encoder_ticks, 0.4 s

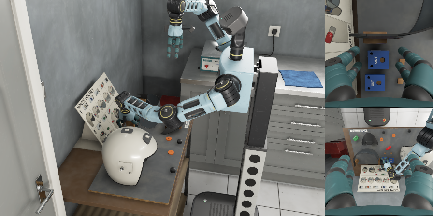R joints 146 6 -100 74 145 -103 -20, 347 31 534, 0 0 -100, 0 100 0, 112, tips 19 -66 131, 19 66 131, -19 66 131, -19 -66 131. L joints 60 16 -60 55 -108 79 -150, 585 74 86, 0 -34 -94, -100 0 0, 75, tips 19 46 131, 19 -46 131, -19 -46 131, -19 46 131. Torso joints 790. Base. Camera 64 1630 1189, 18 -84 -52, -98 -21 1
3713,2115,915,2888,3695,876,1815,112,19,-66,131,19,66,131,-19,66,131,-19,-66,131,2733,2228,1365,2671,820,2943,336,75,19,46,131,19,-46,131,-19,-46,131,-19,46,131,790,0,0,2048

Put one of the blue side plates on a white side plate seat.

3713,2115,915,2888,3696,877,1815,112,19,-66,131,19,66,131,-19,66,131,-19,-66,131,2709,2194,1355,2580,820,2883,274,76,19,46,131,19,-46,131,-19,-46,131,-19,46,131,790,0,0,2048
